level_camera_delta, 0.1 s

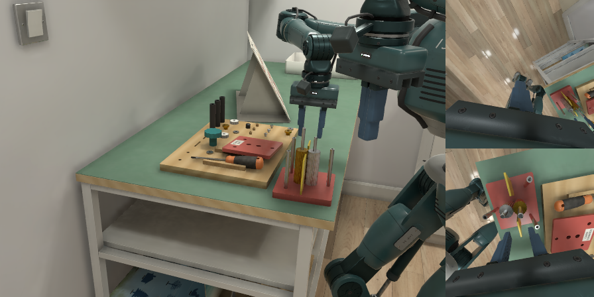R 224 375 1010, -1 100 1, -96 -1 29, 36. L 207 207 565, 0 100 0, -45 0 89, 0. Base. Camera 1310, 1 39 92, 100 -1 0

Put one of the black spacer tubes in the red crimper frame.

R486472518500507500495 L500500500500500500501 B500500500
